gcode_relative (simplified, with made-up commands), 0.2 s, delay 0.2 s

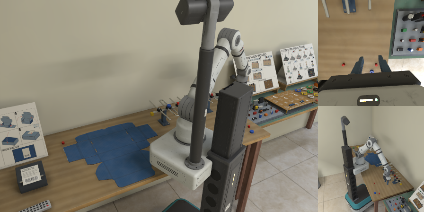R 85 -564 140, 0 0 -100, -27 -96 0, 44. Base. Camera -576 969 1003, 57 -65 -49, -74 -67 2

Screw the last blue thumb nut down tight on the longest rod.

G91 G1 X-41.3 Y14.7 Z-15.7 A0.1 B0.3 C0.8 S43.9
